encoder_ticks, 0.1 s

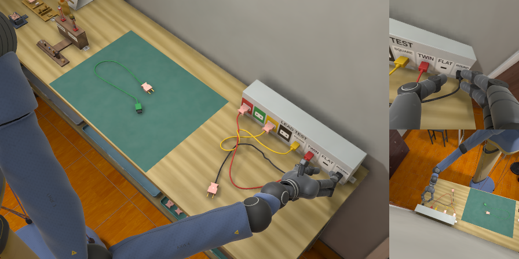R joints -37 14 75 91 -30 -17 111, 84 -1069 92, 49 -72 -50, -69 -66 28, 29, tips 0 -27 177, 15 24 178, -15 25 178. Torso joints 894. Base. Camera -529 -654 1261, 56 -1 -83, -2 -100 0
1630,2211,2896,3084,1704,1854,3317,29,0,-27,177,15,24,178,-15,25,178,894,0,0,2048

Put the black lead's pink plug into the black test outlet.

1674,2163,2882,3153,1796,1736,3310,29,0,-27,176,15,24,178,-15,25,178,894,0,0,2048
